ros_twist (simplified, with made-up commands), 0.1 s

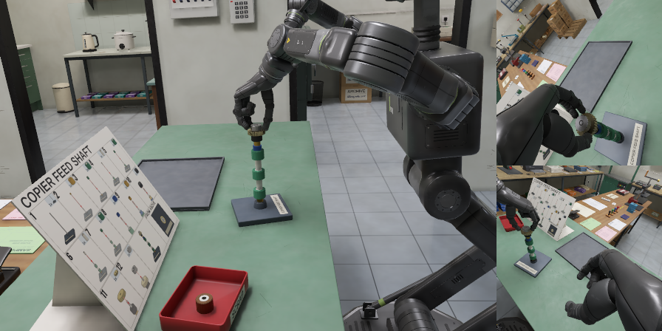R 376 -194 337, -17 39 -91, 92 40 0, 26, tips 15 18 124, 15 75 125, 6 44 74, -10 40 66, -21 39 59. L 450 129 242, 0 0 -100, -88 47 0, 34, tips 15 -23 124, 24 -71 125, 6 -71 125, -10 -40 66, -21 -39 59. Base. Camera 364 1199 540, 10 -93 -35, -99 -8 -6

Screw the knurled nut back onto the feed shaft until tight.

right_twist: {linear: {x: 0.000, y: 0.000, z: 0.000}, angular: {x: 0.00, y: 0.00, z: 0.00}}
right_gripper: {position: 0.026}
right_thumb: {thumb_x: 0.000, thumb_y: 0.000, thumb_z: 0.000}
right_index: {index_x: 0.000, index_y: 0.000, index_z: 0.000}
right_middle: {middle_x: 0.000, middle_y: 0.000, middle_z: 0.000}
right_ring: {ring_x: 0.000, ring_y: 0.000, ring_z: 0.000}
right_little: {little_x: 0.000, little_y: 0.000, little_z: 0.000}
left_twist: {linear: {x: 0.000, y: 0.000, z: 0.000}, angular: {x: 0.00, y: 0.00, z: 0.00}}
left_gripper: {position: 0.025}
left_thumb: {thumb_x: 0.001, thumb_y: 0.062, thumb_z: 0.000}
left_index: {index_x: 0.000, index_y: -0.082, index_z: 0.000}
left_middle: {middle_x: 0.000, middle_y: -0.082, middle_z: 0.000}
left_ring: {ring_x: 0.000, ring_y: 0.000, ring_z: 0.000}
left_little: {little_x: 0.000, little_y: 0.000, little_z: 0.000}
cmd_vel: {linear: {x: 0.000, y: 0.000}, angular: {z: 0.00}}
